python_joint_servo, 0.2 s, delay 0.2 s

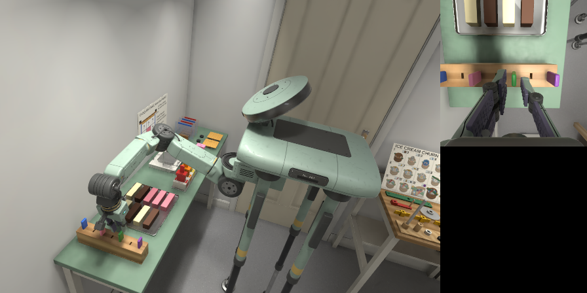R joints 2 112 -87 96 -67 103 4, 565 334 148, 0 -21 -98, -100 -1 0, 22. Torso joints 619. Base. Camera 139 878 947, 16 -83 -53, -95 -27 14
arm.servo_j([0.032, 1.949, -1.519, 1.672, -1.177, 1.792, 0.071])
arm.gripper.move(0.022)
torso.move(0.619)
base.move(0.000, 0.000, 0.000)

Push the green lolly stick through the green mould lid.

arm.servo_j([0.032, 1.928, -1.539, 1.691, -1.198, 1.768, 0.082])
